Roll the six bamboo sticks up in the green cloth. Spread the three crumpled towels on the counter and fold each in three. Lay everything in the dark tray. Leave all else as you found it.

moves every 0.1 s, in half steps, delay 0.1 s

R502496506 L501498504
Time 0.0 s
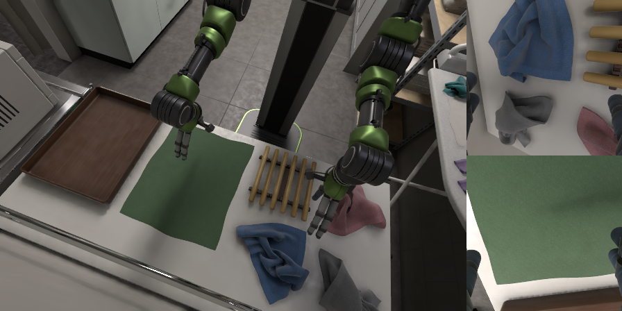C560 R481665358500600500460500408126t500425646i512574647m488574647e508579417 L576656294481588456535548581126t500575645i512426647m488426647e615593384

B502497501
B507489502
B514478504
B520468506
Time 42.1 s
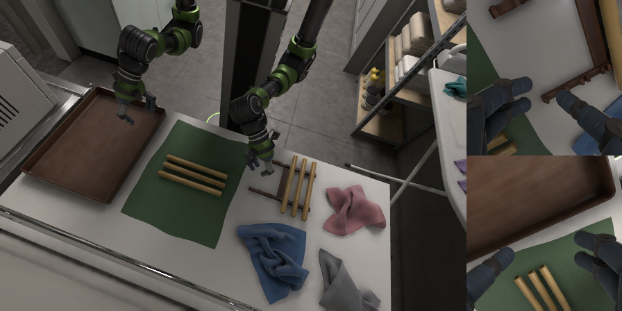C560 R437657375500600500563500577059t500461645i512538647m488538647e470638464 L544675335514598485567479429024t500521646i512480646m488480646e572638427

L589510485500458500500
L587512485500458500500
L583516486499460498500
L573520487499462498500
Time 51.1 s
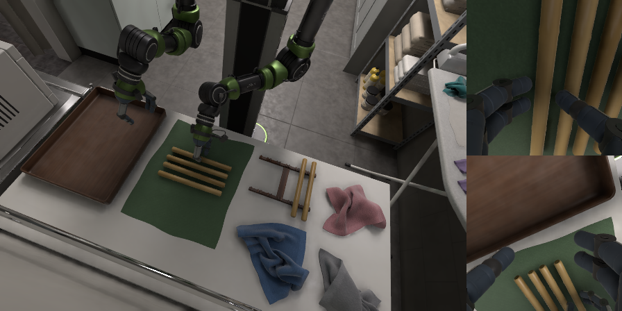C560 R437657375500600500563500577059t500461645i512538647m488538647e470638464 L489685354493598480468479408022t500520645i512480647m488480647e570638429

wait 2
L500500500t500506500i500494500m500494500
L499498498t500515500i500486500m500486500
L498496492502500499500t500522500i500478500m500478500
L499492490504500499500t500526500i500474500m500473500
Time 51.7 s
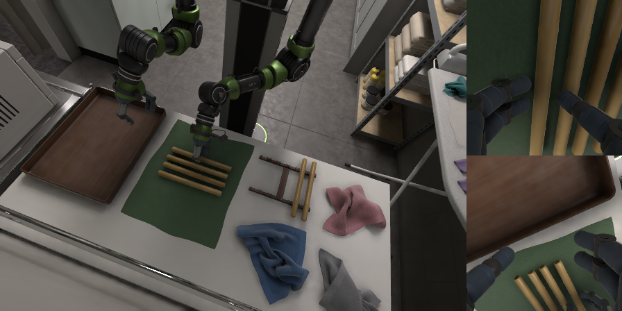C560 R437657375500600500563500577059t500461645i512538647m488538647e470638464 L489685353494598480468479407045t500532646i512470647m488470647e570638429

L496492486508500498500t500528500i500472500m500472500
L496492485508500498500m500479500
L495492483508500498500i500487499
L495492483507500496500i500495499
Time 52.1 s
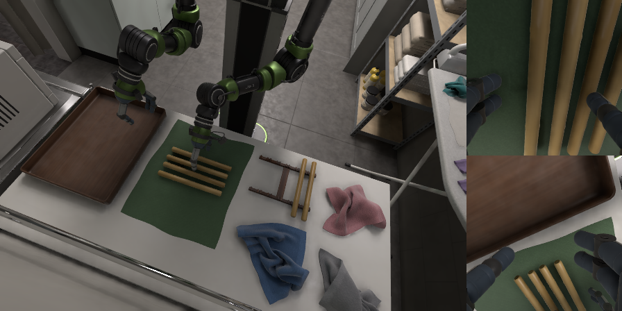C560 R437657375500600500563500577059t500461645i512538647m488538647e470638464 L488684350495599485468484407099t500559646i512443647m488443647e566637426

L495492483507500496500
L495494483507500496500
L495496483508500498500
L495498483508500498500
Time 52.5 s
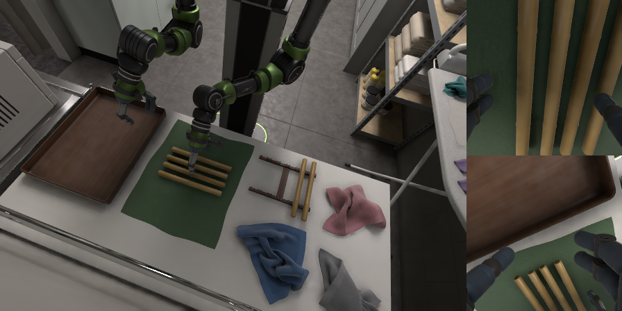C560 R437657375500600500563500577059t500461645i512538647m488538647e470638464 L487683348497599489468489406101t500560646i512441647m488441647e562637423

L495498481508500498500
L495498481508500498500
L495500483508500498500
L495500483508500498500
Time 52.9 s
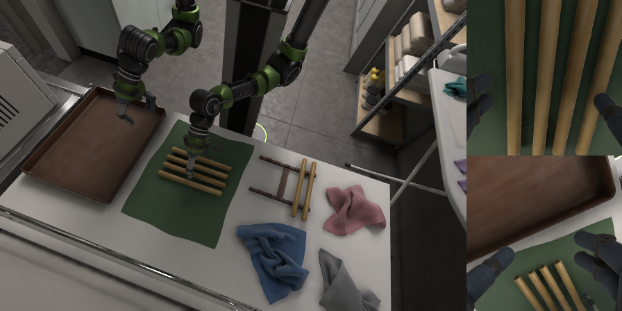C560 R437657375500600500563500577059t500461645i512538647m488538647e470638464 L486683344498600495468494406101t500560646i512441647m488441647e559635419

L496502485508500498500
L496500485508500498500
L497502490
L498500492
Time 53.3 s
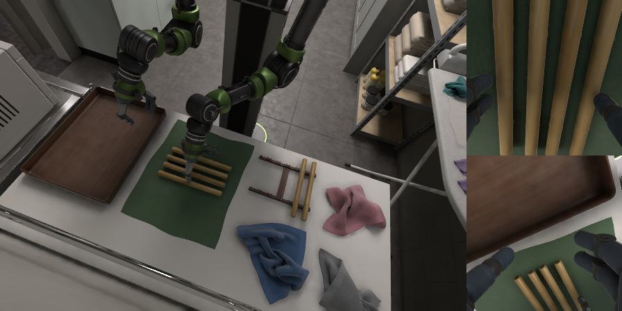C560 R437657375500600500563500577059t500461645i512538647m488538647e470638464 L485683341500600499467499405101t500560646i512441647m488441647e556634415

L499500498502500499500
hold
hold
L502500501
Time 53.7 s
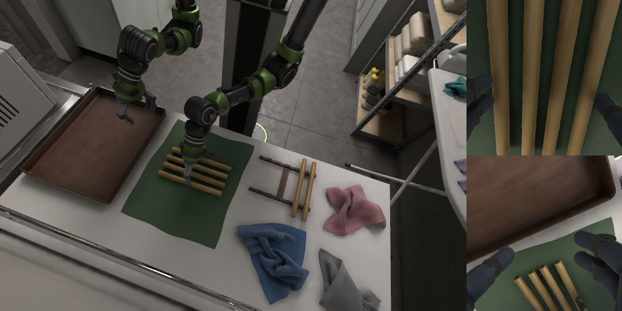C560 R437657375500600500563500577059t500461645i512538647m488538647e470638464 L485684341500600500467500405101t500560646i512441647m488441647e555634415

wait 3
Lt500509500i500491500m500491500
Lt500512501i500488501m500487500
Lt500512500i500488500m500487499
Lt500508500i500492500
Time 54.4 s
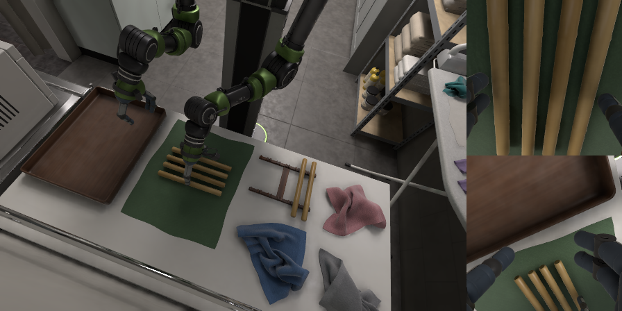C560 R437657375500600500563500577059t500461645i512538647m488538647e470638464 L485684341500600500467500405121t500569646i512432647m488431647e555634415

Lt500504499
Lm500498500
L501500502
L501502502
L501504502
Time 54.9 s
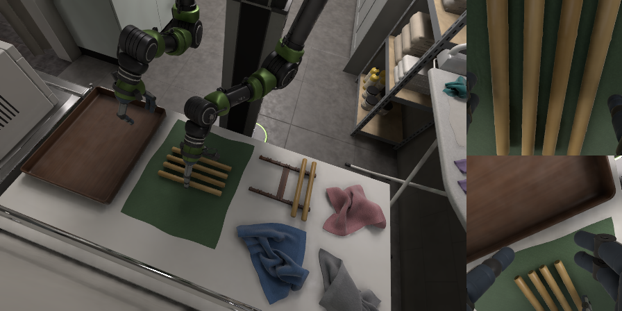C560 R437657375500600500563500577059t500461645i512538647m488538647e470638464 L485684341500600500467500405126t500575645i512426647m488426646e555634415

L502506501
L502506501
L502506501
L502504501
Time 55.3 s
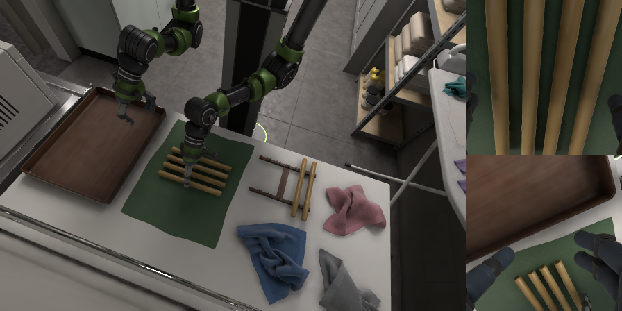C560 R437657375500600500563500577059t500461645i512538647m488538647e470638464 L485685341500600500467500405126t500575645i512426647m488426646e555634415

L502504501
hold
hold
hold
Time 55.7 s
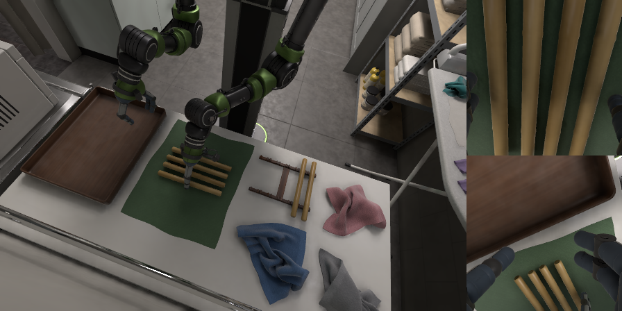C560 R437657375500600500563500577059t500461645i512538647m488538647e470638464 L485686341500600500467500405126t500575645i512426647m488426646e555634415

L501500502
L501502502
L500504500
L500508500
L500510500
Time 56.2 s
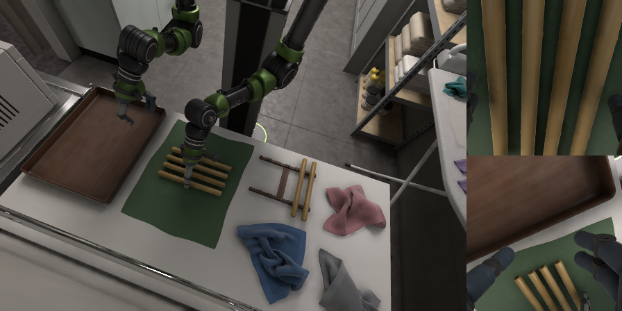C560 R437657375500600500563500577059t500461645i512538647m488538647e470638464 L485687341500600500467500405126t500575645i512426647m488426646e555634415

L500514500
L500512500
L502512499
hold
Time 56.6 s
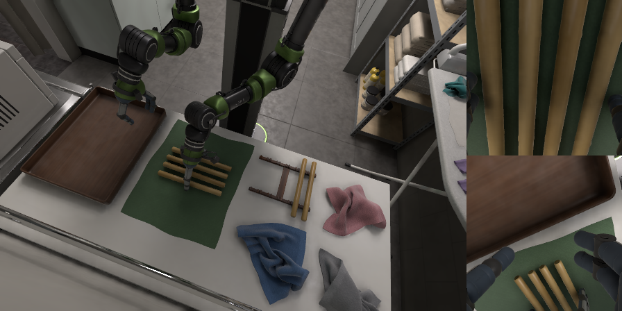C560 R437657375500600500563500577059t500461645i512538647m488538647e470638464 L484690340500600500467500405126t500575645i512426647m488426646e555634414

L502504501
L501502502
hold
hold
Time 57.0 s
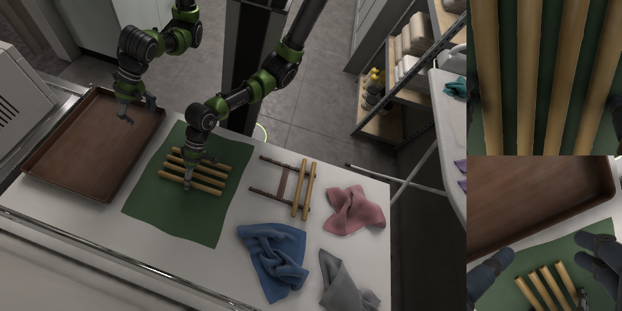C560 R437657375500600500563500577059t500461645i512538647m488538647e470638464 L484690340500600500467500405126t500575645i512426647m488426646e555634414

hold
Lt500495500i500504500m500505500
Lt500488500i500512500m500512500
Lt500488500m500512500
Lt500488500i500510500m500511500
Lt500489500i500510500m500511500
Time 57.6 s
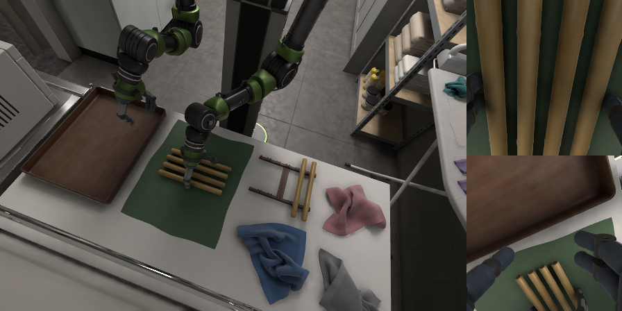C560 R437657375500600500563500577059t500461645i512538647m488538647e470638464 L484690340500600500467500405107t500562646i512438647m488438647e555634414

Lt500488500i500511500m500511500
Lt500489500i500511500m500511500
Lt500496500i500511500m500510500
Lt500495500i500504500m500505500
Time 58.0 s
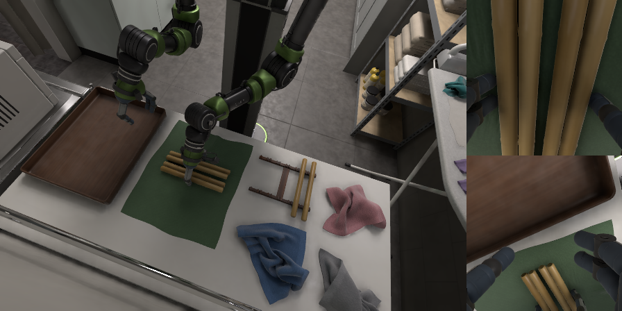C560 R437657375500600500563500577059t500461645i512538647m488538647e470638464 L484690340500600500467500405084t500550646i512449647m488450647e555634414

Lt500496500i500504500m500504500
Lt500499500i500500499m500501500
Lt500496500i500504500m500504500
Lt500493500i500507500m500507500
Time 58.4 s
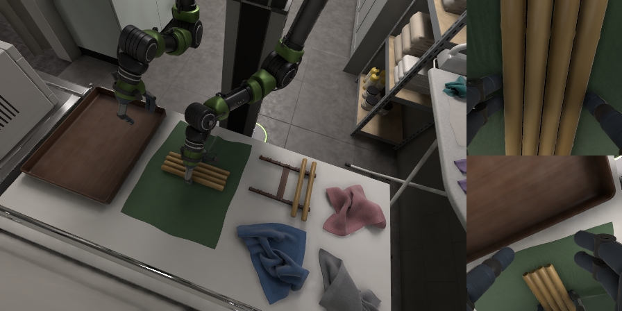C560 R437657375500600500563500577059t500461645i512538647m488538647e470638464 L484690340500600500467500405080t500548646i512451647m488452647e555634414

Lt500491500i500508501m500509500
Lt500491500i500508500m500509500
Lt500500499i500502500m500501500
Lt500500499m500501500
hold
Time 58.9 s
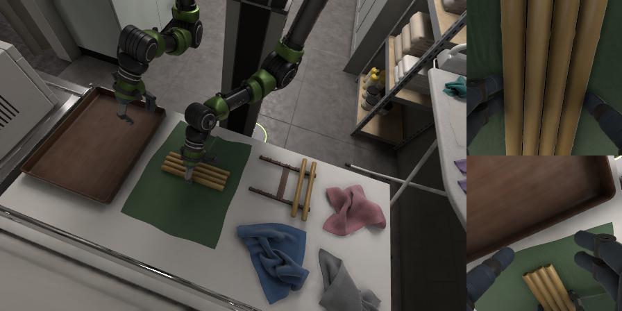C560 R437657375500600500563500577059t500461645i512538647m488538647e470638464 L484690340500600500467500405078t500548645i512453647m488453647e555634414

Lm500502500
Lt500498501
Li500503500
Lm500503500
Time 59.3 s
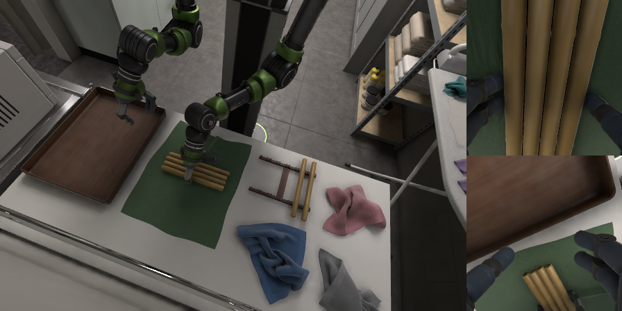C560 R437657375500600500563500577059t500461645i512538647m488538647e470638464 L484690340500600500467500405078t500548645i512453647m488453647e555634414

Lt500497501
Li500503500
Lt500497500i500504500
Lt500497500m500504500
hold
Lt500496500
Li500504500
Li500505500
Lt500496499
Lm500505499
hold
Lt500495500
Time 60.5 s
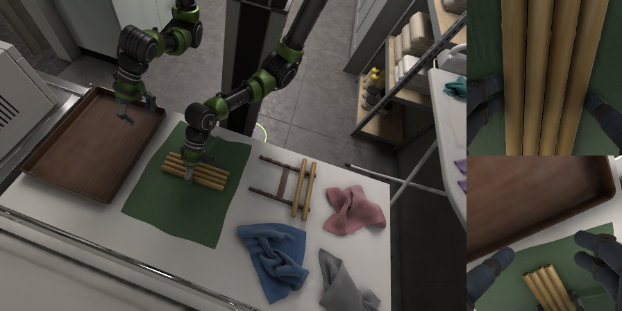C560 R437657375500600500563500577059t500461645i512538647m488538647e470638464 L484690340500600500467500405076t500547645i512454647m488454646e555634414

Li500505500
hold
L502498501498500501500t500498501i500502500m500501501
Lt500500501i500501500m500499501
Lt500501500i500499500m500499501
Li500499500m500499500
Lt500501500i500499500m500498500
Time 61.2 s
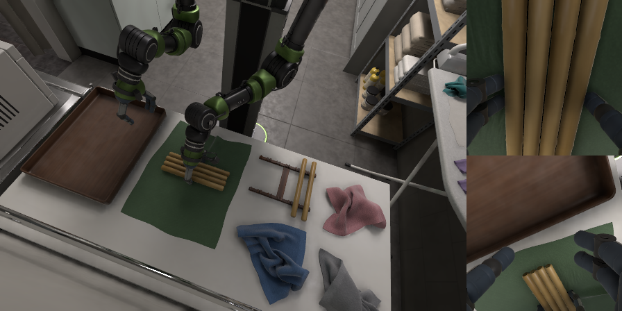C560 R437657375500600500563500577059t500461645i512538647m488538647e470638464 L484690340500600500468500405079t500549646i512453647m488453647e555634415

Lt500501500i500498500
Lt500502500i500498500m500498500
Li500498500m500498500
Lm500498500
Lm500498500
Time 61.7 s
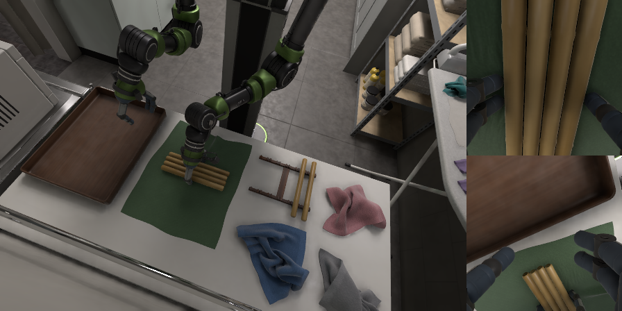C560 R437657375500600500563500577059t500461645i512538647m488538647e470638464 L485690340500600500467500405083t500551645i512451647m488450647e555634415

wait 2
L501496502
L501492502
L501482502
L501476502
L501472502m500501500
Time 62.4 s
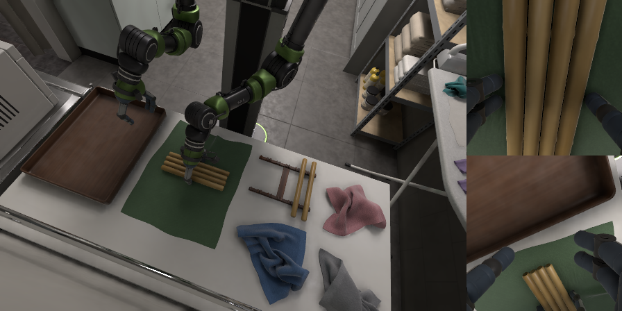C560 R437657375500600500563500577059t500461645i512538647m488538647e470638464 L484688340500600500468500405083t500551645i512451647m488450647e555634415

L502472501
L502476499
L502482499
hold
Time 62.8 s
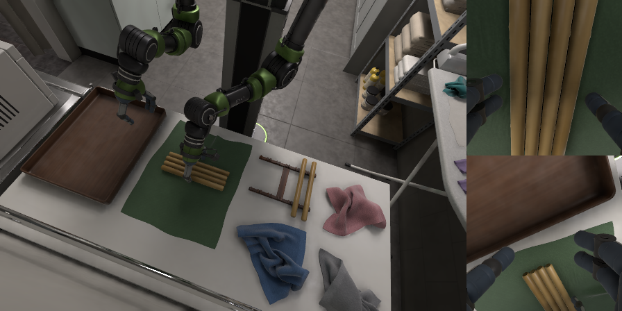C560 R437657375500600500563500577059t500461645i512538647m488538647e470638464 L484684340500600500467500405083t500551645i512451647m488450647e555634415

hold
hold
L511494501500496500500t500496500i500504500m500504500
L521490501498490501500t500488500i500512500m500512500
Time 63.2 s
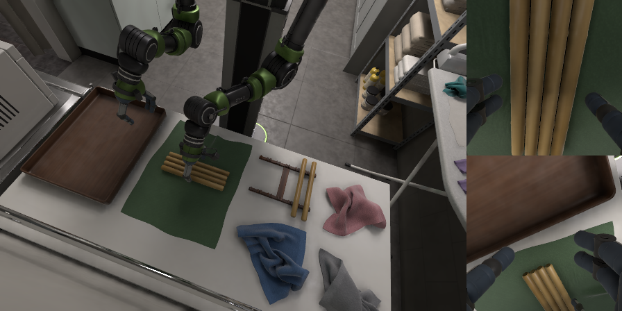C560 R437657375500600500563500577059t500461645i512538647m488538647e470638464 L485683340500600500468500405082t500550645i512451647m488451647e555634414

L539482498496482501500t500488500i500512500
L555476496494474502500t500488500i500512500m500512500
L571470494494466500500t500488500i500512500m500512500
L578468492494462500500t500488500i500512500m500512500
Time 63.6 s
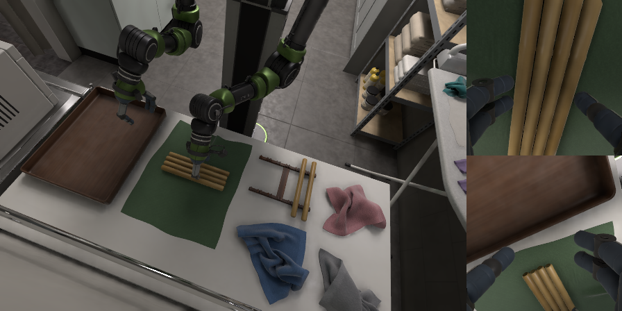C560 R437657375500600500563500577059t500461645i512538647m488538647e470638464 L495679339500600496485496401051t500534646i512467647m488466647e559635417

L585470492494458500500t500488500i500512500m500512500
L587472492492458500500t500489500i500511500m500512500
L589474491491458498500t500496499i500503499m500503499
L591476491493458498500t500497500i500503500m500503500
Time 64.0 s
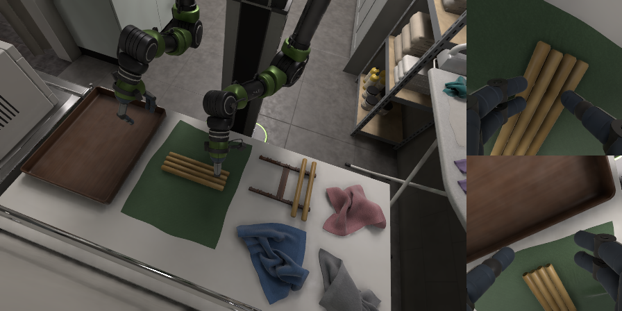C560 R437657375500600500563500577059t500461645i512538647m488538647e470638464 L510674337501600492510492401029t500524645i512477646m488477646e565637421

L590480489493458498500t500498500m500502500
L591486491493458498500t500494499i500504499m500505499
L593490490493458498500t500499500i500501500m500501500
L594492490495458497500t500496499i500503499m500503499
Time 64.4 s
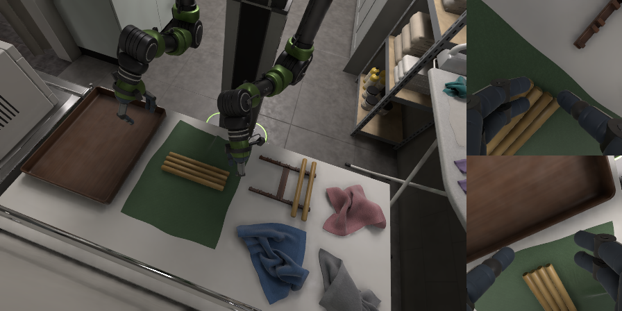C560 R437657375500600500563500577059t500461645i512538647m488538647e470638464 L526672335504599489535488407024t500520645i512479646m488479646e569637424

L596496489495458497500t500501501i500501501m500500501
L596498489495458497500t500498500i500501500m500501500
L597504491495458497500t500502501i500500501
L596506489495458495500t500501500
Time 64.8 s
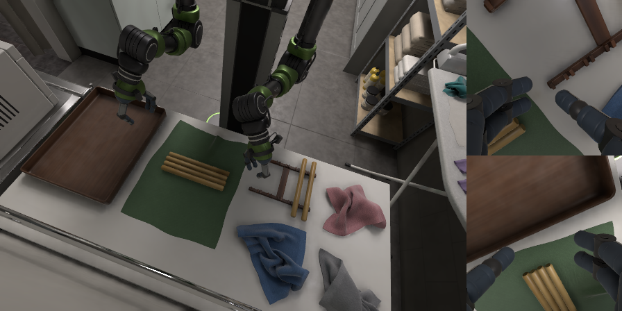C560 R437657375500600500563500577059t500461645i512538647m488538647e470638464 L543672333509599488558485420023t500520645i512480647m488480646e572638426

L596506489497458495500
L598508489497458495500
L596510489497458497500
L594514490497458497500
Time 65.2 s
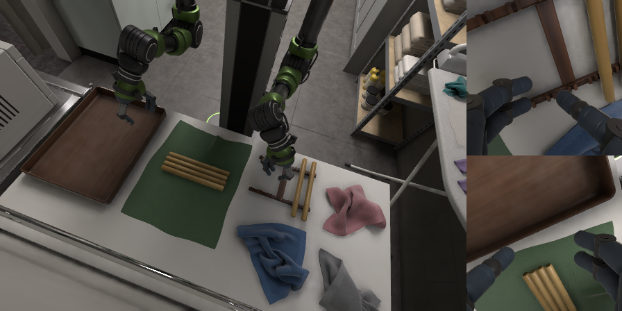C560 R437657375500600500563500577059t500461645i512538647m488538647e470638464 L560673330514598489576482437024t500521645i512480647m488480646e573638426

L593516490499458496500
L589520491498458494500
L576528490499460496500
L562534492499464496500
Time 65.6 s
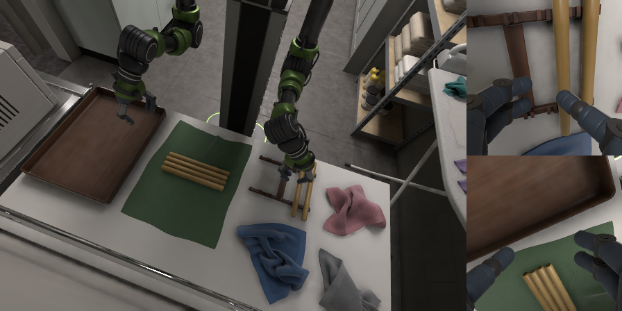C560 R437657375500600500563500577059t500461645i512538647m488538647e470638464 L574677329518598492588480456024t500521645i512480647m488480646e573638423

L540544494499474498500
L522550496499484498500
L508544500499492498500
L502532501
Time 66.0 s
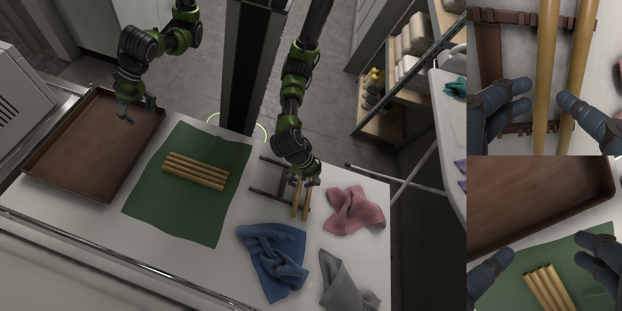C560 R437657375500600500563500577059t500461645i512538647m488538647e470638464 L579685328520598494592479467024t500521645i512480647m488480646e573637421

L499516502
L499506502
hold
hold
